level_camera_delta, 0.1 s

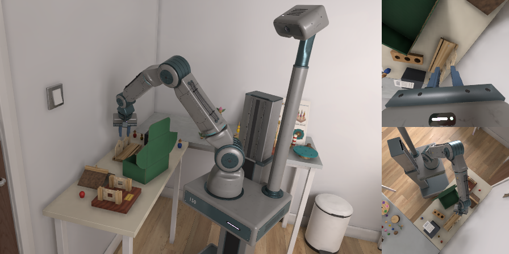R -282 600 1355, -10 93 36, -96 0 -27, 26. Base. Camera 758, 3 37 93, 100 -9 0

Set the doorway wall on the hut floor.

R493512564508526501500 B500500500
